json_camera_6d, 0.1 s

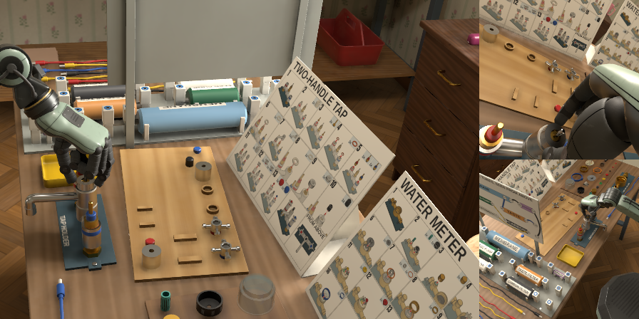R -297 33 1348, -9 83 55, 99 14 -4, 19, tips 18 29 148, 20 82 150, 8 52 79, -13 48 71. Base. Camera 929, 9 -83 -55
{"arm": {"position": [-0.297, 0.033, 1.348], "rotation": [0.104, -0.538, 0.836, 0.990, 0.135, -0.036], "gripper": 0.019, "thumb": [0.018, 0.029, 0.148], "index": [0.020, 0.082, 0.150], "middle": [0.008, 0.052, 0.079], "ring": [-0.013, 0.048, 0.071]}, "base": [0.000, 0.000, 0.000]}

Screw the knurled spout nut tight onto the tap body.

{"arm": {"position": [-0.297, 0.033, 1.349], "rotation": [-0.156, -0.557, 0.816, 0.984, -0.016, 0.177], "gripper": 0.019, "thumb": [0.019, 0.029, 0.148], "index": [0.019, 0.083, 0.150], "middle": [0.008, 0.052, 0.085], "ring": [-0.013, 0.048, 0.076]}, "base": [0.000, 0.000, 0.000]}
